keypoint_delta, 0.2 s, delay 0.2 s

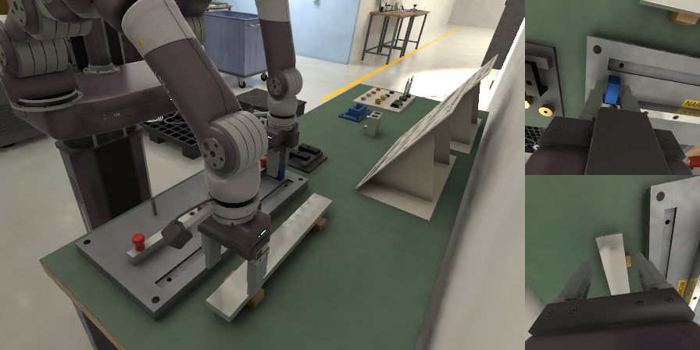R -27 391 333, 0 100 0, -82 0 58, 75. L 60 425 704, 0 100 0, -59 0 -81, 33. Base. Camera 453, 3 54 84, 100 -5 0

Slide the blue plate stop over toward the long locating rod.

R500500500 L499504499520499528481499475 B500500500
